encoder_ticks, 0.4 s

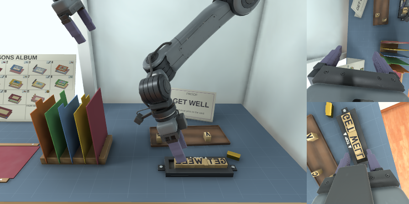R joints 14 33 -96 86 -55 -63 -104, 36 -233 62, -17 -34 -92, -90 44 0, 53. L joints 71 34 -99 117 -49 -24 -136, 372 3 372, 13 -45 -89, -88 36 -31, 94. Torso joints 738. Base. Camera -403 -20 442, 87 -25 -41, -28 -96 0
2213,2418,956,3031,1424,1336,870,53,2859,2438,918,3385,1491,1773,501,94,738,0,0,2048

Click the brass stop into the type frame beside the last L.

2138,2574,1134,3050,1455,1536,1044,53,2858,2438,918,3383,1492,1772,500,94,739,0,0,2048
